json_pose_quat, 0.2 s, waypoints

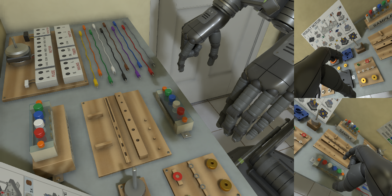R 454 -207 178, 0 0 -100, 98 -18 0, 47, tips 15 4 125, 15 89 125, 6 43 74, -10 40 66, -21 39 59. L 531 12 240, 0 0 -100, -100 0 0, 96, tips 15 12 123, 21 -106 124, 4 -106 125, -13 -107 122, -28 -104 102. Camera 825 158 517, -39 -63 -67, -86 51 2
{"right": {"position": [0.454, -0.207, 0.178], "rotation": [0.000, -0.767, -0.642, -0.002], "gripper": 0.047, "thumb": [0.015, 0.004, 0.125], "index": [0.015, 0.089, 0.125], "middle": [0.006, 0.043, 0.074], "ring": [-0.010, 0.040, 0.066], "little": [-0.021, 0.039, 0.059]}, "left": {"position": [0.531, 0.012, 0.240], "rotation": [0.000, 0.707, -0.707, -0.001], "gripper": 0.096, "thumb": [0.015, 0.012, 0.123], "index": [0.021, -0.106, 0.124], "middle": [0.004, -0.106, 0.125], "ring": [-0.013, -0.107, 0.122], "little": [-0.028, -0.104, 0.102]}}

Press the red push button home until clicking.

{"right": {"position": [0.452, -0.209, 0.182], "rotation": [0.000, -0.767, -0.641, 0.000], "gripper": 0.048, "index": [0.015, 0.090, 0.126], "ring": [-0.010, 0.040, 0.065]}, "left": {"rotation": [0.000, 0.707, -0.707, -0.002]}}
